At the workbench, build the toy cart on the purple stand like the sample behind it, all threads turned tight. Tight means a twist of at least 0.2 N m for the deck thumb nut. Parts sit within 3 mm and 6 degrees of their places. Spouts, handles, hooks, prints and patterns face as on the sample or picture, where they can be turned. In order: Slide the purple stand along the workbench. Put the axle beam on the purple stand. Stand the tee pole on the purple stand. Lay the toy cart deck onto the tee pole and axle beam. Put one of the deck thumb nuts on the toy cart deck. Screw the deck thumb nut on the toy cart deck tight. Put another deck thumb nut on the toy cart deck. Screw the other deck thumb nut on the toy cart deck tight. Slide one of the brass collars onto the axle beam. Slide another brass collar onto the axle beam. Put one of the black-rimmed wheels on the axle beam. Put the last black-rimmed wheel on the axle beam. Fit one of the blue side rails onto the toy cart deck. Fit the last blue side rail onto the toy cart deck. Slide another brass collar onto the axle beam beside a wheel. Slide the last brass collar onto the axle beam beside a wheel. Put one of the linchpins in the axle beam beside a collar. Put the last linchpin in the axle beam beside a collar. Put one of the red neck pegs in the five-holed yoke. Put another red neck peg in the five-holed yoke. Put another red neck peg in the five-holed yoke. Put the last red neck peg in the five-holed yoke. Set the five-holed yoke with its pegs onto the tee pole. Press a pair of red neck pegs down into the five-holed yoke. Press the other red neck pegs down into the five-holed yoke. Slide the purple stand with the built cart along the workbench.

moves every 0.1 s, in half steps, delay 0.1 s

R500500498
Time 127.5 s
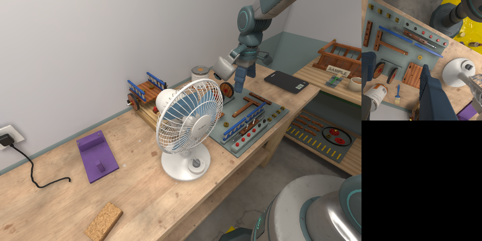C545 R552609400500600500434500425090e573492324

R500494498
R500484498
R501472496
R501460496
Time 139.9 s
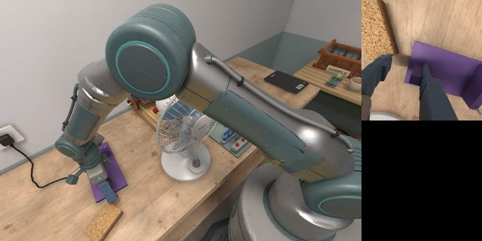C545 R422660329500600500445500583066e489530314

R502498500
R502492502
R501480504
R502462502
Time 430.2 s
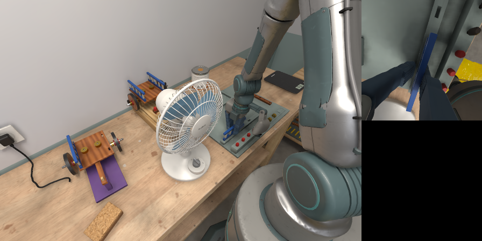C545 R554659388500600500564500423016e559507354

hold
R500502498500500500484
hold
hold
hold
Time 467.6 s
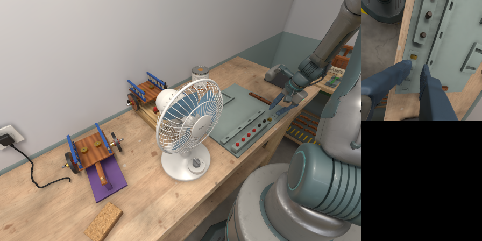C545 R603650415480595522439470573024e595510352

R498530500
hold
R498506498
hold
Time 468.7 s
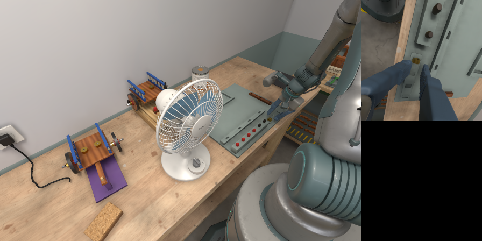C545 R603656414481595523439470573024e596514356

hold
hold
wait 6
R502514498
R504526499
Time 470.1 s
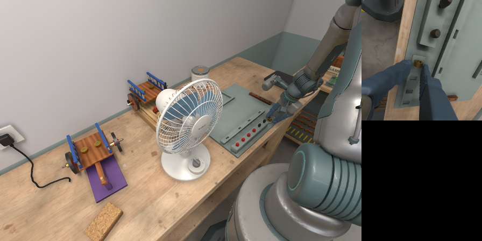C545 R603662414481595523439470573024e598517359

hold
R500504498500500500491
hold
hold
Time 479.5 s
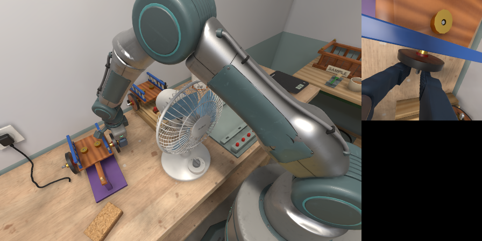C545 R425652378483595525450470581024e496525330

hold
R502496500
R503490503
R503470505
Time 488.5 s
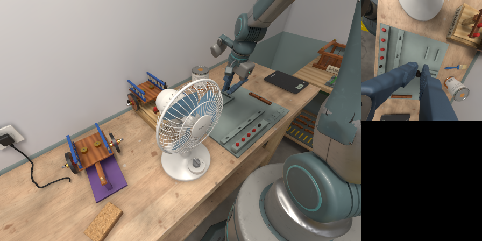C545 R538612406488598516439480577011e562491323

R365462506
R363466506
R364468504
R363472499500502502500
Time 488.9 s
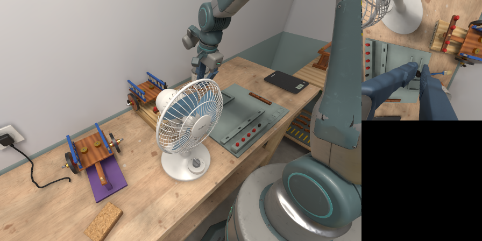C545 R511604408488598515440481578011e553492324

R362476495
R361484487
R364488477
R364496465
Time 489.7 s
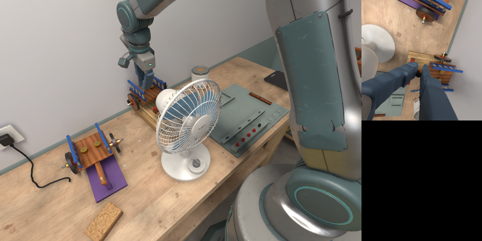C545 R455599397488598515442481579011e530500328

R380524432500502502500
R385526427500502502500
R386530425
R391534422500502502500
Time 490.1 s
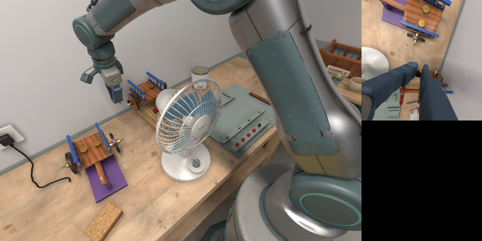C545 R431604383488598515444481580011e515507326

R393536420
R394536418500502502500
R394538418498502502500
R395542421
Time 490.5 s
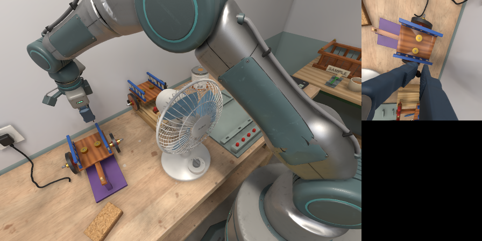C545 R408611366489598515445481581011e500517322

R397546423500502502500
R399550423500502502500
R404558427499502504500
R427576442
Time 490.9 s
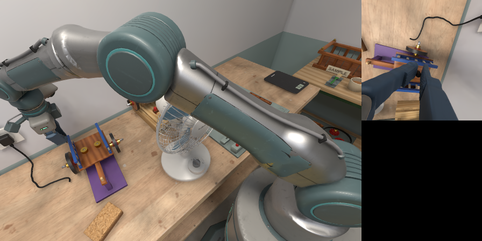C545 R387620350489598514446482582011e485533316

R452590460500502502500
R477584482
R493568496
R502546500
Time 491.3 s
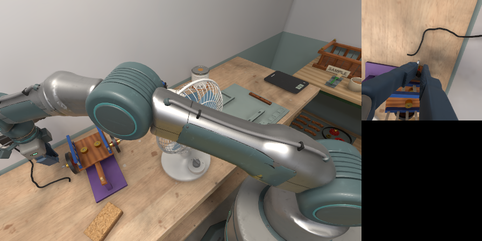C545 R377637343489598514447482583011e475551313

R504534499
R504516501
hold
hold
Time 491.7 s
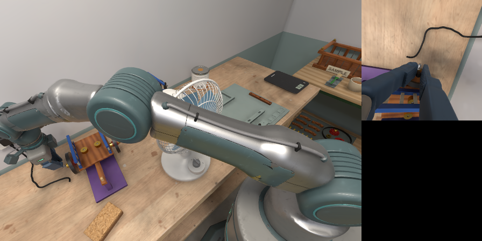C545 R377643343488598514447482583011e474554313

hold
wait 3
R506498501
hold
hold
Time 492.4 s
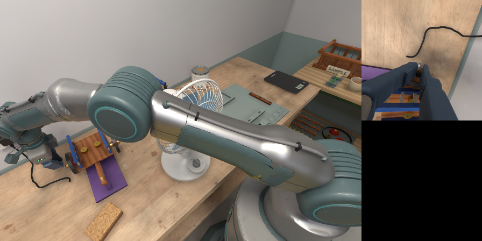C545 R378643343488598514447482583011e474553313

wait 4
R501504504502500502500
R500506508
R500508510503500503500
R500506510
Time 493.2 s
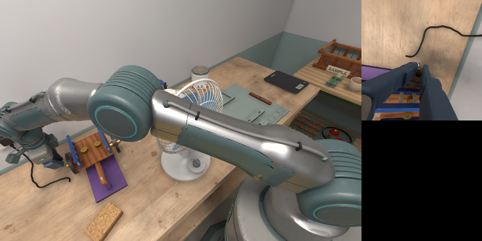C545 R377643344487598515447481583011e474553314

R501504506
hold
R502500500
hold
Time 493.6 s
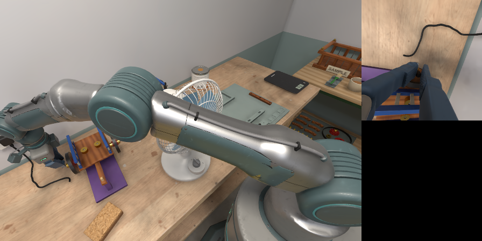C545 R377644345487598516448479583011e474554314

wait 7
R504504501
R504508501
R502510500
R502510500
hold
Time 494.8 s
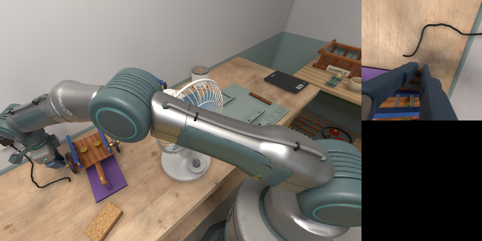C545 R377645345487598516448479583011e474554314

hold
hold
R502506498
R502512498
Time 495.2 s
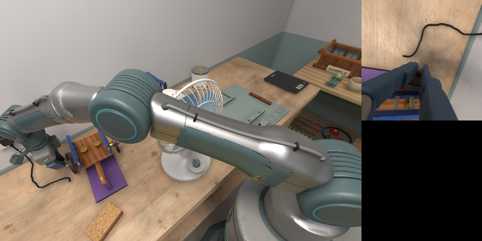C545 R377646345487598516448479583011e473555314

R504516499
R504512501
hold
R502502500
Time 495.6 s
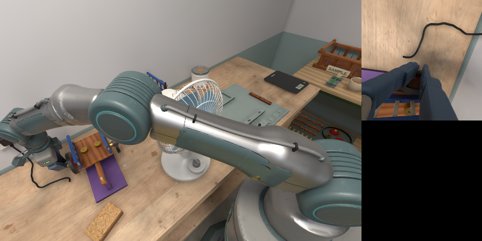C545 R377649345487598516448479583011e473556314

hold
hold
R502500500502500500506
hold
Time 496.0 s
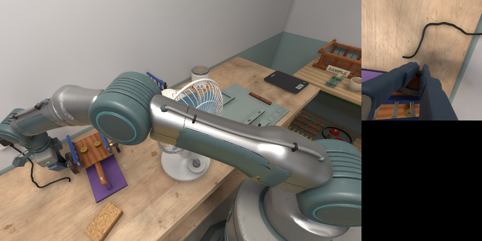C545 R377649345487598516448479583011e473556314

hold
hold
R502498498
R502490500
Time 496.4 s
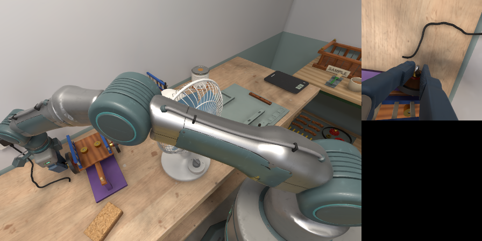C545 R377649345486598517448479582017e473556314

R500478500
R498454500
R500432500
R516408512500496500500
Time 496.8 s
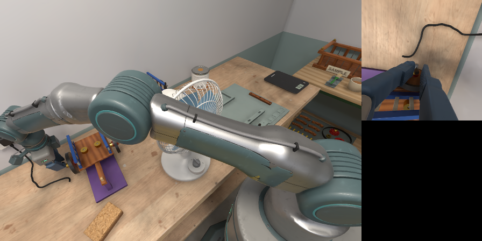C545 R376646345486598517448479582017e473555314

R538400529500492500500
R568408553500488500500
R589428568498486500500
R601442579498484498500
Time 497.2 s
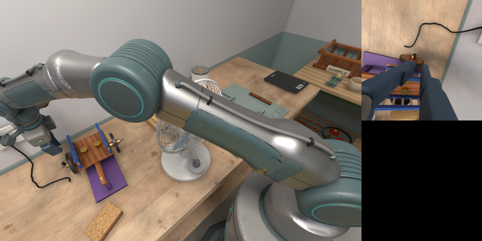C545 R383626351485598516444478580017e481539316

R604448581500484498500
R606454582500482498500
R606458582500482498500
R609462580500484498500
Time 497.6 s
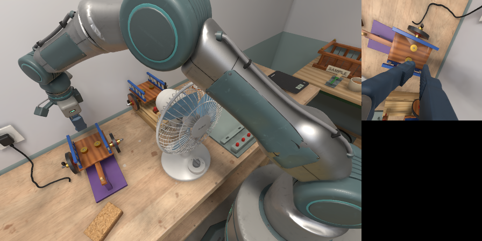C545 R403615367484598514434479572017e496522322

R612464577500484498500
R615466573500484498500
R617470570500486498500
R621474565500488498500
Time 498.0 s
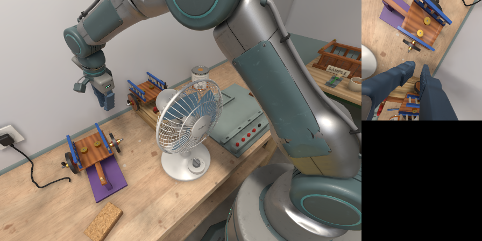C545 R423608382483598513427479565017e511511328

R626478558500490498500
R630482552500490498500
R631484546500492500500
R632488541500494500500
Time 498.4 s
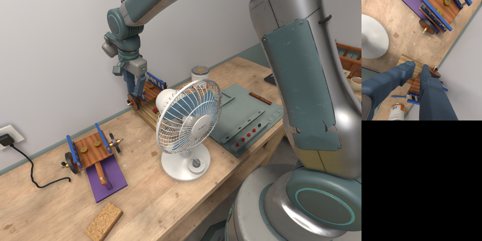C545 R451602397482598511421479557017e526502330

R636494535500496498500
R637500529500496498500
R638502525
R639506520500498498500
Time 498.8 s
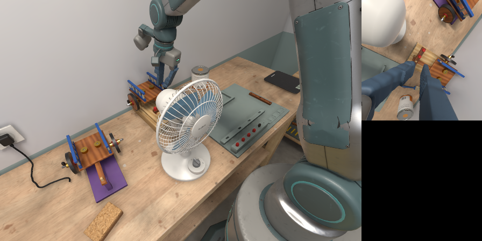C545 R478601405481598511419479554017e540497329

R639510513
R638516507500498498500
R638520505500498498500
R638526499500496498500
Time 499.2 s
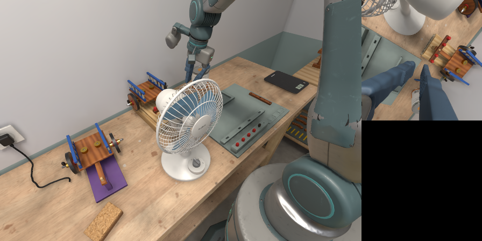C545 R506602408481598511418478553017e552493326

R637532494500496498500
R634538488500496498500
R634542481500494498500
R629548474500494498500
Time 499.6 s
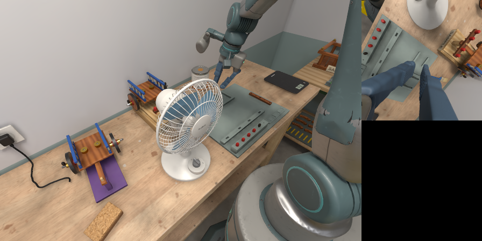C545 R531607408481598510416478550017e561491325

R626556469501494496500
R623562467501494496500
R619566466498492498500
R615574465498492498500
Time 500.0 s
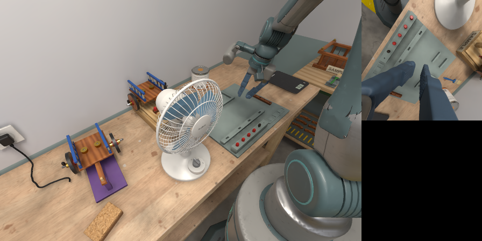C545 R557617403481598510414478546017e569492327

R601582470500494498500
R571588477500496498500
R538586488
R513576495
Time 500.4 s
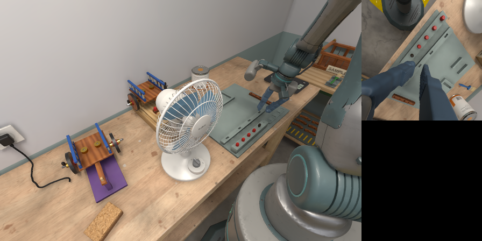C545 R581634397480597509412478542017e579496336

R503558497
R500542498
R498528498
R500516498
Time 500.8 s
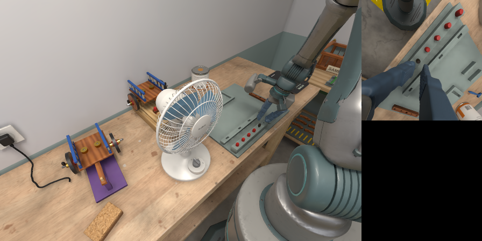C545 R582647396481598509412479542017e582502345

hold
hold
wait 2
R498500498
R495502497
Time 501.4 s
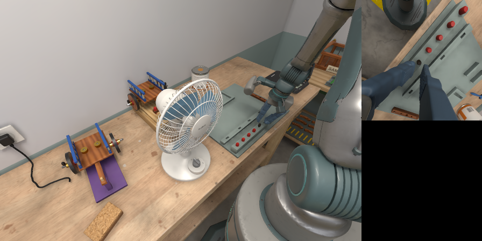C545 R582649397481598509412479542017e583503347

hold
hold
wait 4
R500510498
R500520498
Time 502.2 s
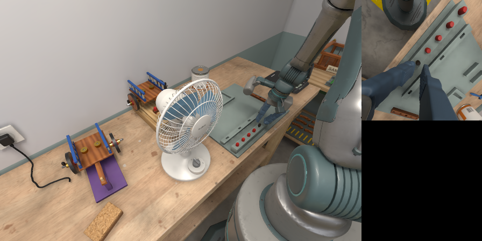C545 R582649396481598509412479542017e582503347

R498526498
R498526498
R498524498
R500520498
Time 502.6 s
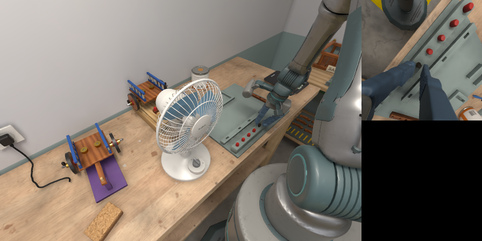C545 R582653396481598509412479542017e583506350

R500512498
R500504498
hold
hold
R500502498500500500493
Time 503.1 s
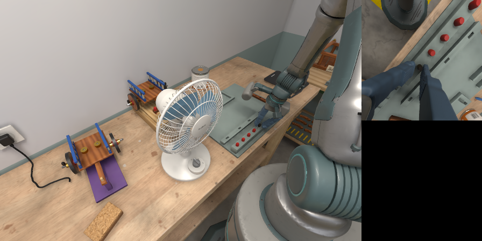C545 R582656396481598509412479542017e584507352

hold
hold
R498500498500500500497
hold
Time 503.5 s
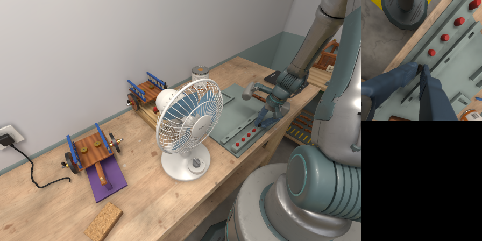C545 R582656397481598509412479542011e584507352

hold
R498486498
R498470498
R498450498
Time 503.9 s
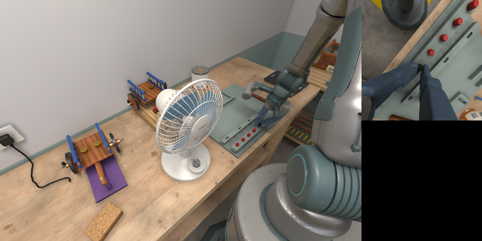C545 R582655396481598509412479542011e584507352

R496438499500502500500
R474422504500508500500
R448410511498516500500
R421408515498524500500
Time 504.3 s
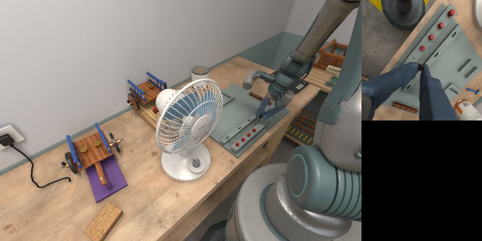C545 R578640397481598509413479545011e580500342

R405414519498530500500
R393424519498528502500
R387434519498524502500
R381444520500518502500
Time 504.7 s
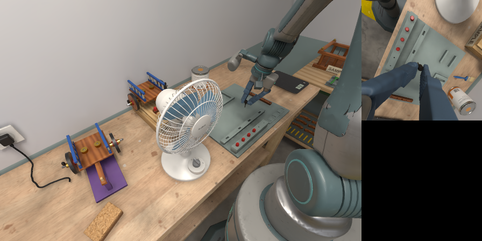C545 R561624401484598511422480559011e569493329

R375450519500514502500
R373456518500512502500
R371460518500510502500
R371466518
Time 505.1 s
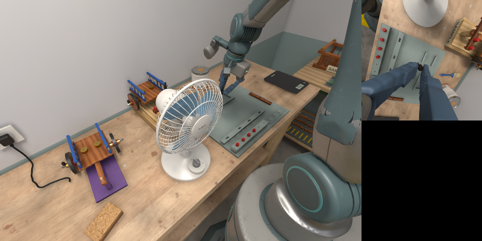C545 R533612405486598512430481569011e561491324

R369470515502504502500
R368474513
R366476510499504504500
R365482506499504504500
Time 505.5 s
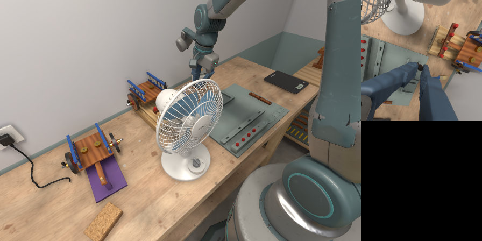C545 R506605408486598513432481571011e552493326

R365490498500504502500
R365498488500504502500
R367506480500506502500
R370518466500508502500
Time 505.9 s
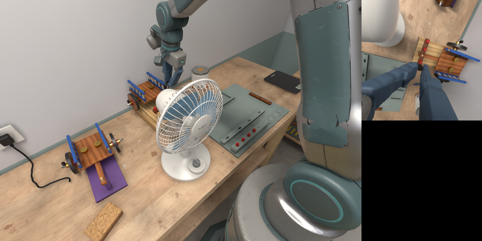C545 R478603407486598513435481573011e540497330

R374530457502508502500
R384542443502508502500
R394550435499510504500
R402560428499510504500
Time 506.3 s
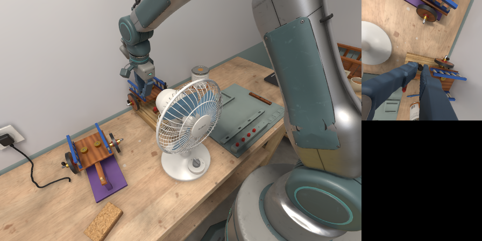C545 R453609397487598514439481577011e526503331

R408566426500510502500
R414574427500510502500
R421578433500510502500
R443582452
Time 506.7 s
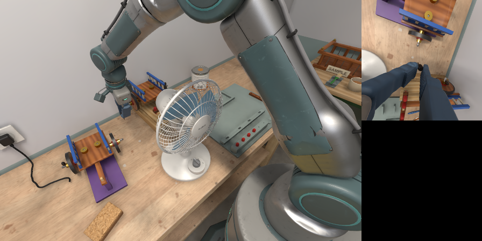C545 R434623383487598514446481582011e512510329

R468580470500502502500
R491570488
R499554496
R502540500
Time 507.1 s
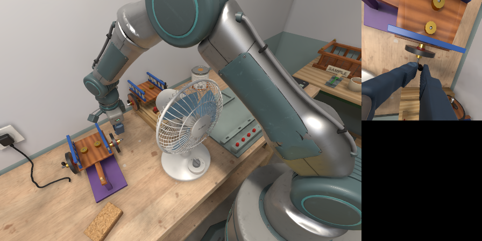C545 R428638377487598515447481583011e503518329

R504528501
R502516498
hold
hold
